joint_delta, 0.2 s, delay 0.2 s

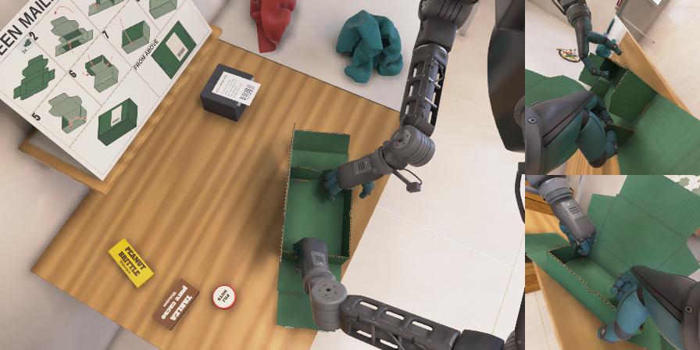R joints 12 17 -86 100 -27 -69 81, 263 84 60, 6 8 -99, 97 24 8, 60, tips 15 8 124, 21 86 124, 5 79 125, -13 82 122. L joints -19 41 -16 94 93 -41 -120, 354 252 36, 45 -12 -89, 1 99 -13, 0, tips 15 -36 105, 19 -49 109, 7 -46 61, -10 -43 55. Torso joints 552. Base. Camera 346 551 1138, 11 -41 -91, -98 -18 -4

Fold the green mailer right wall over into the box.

R522526484600520433431499t500502500i500498501m499504500r500502500 L502498497493500497500500t505487492i504517485m500501503r500500500 B500500500
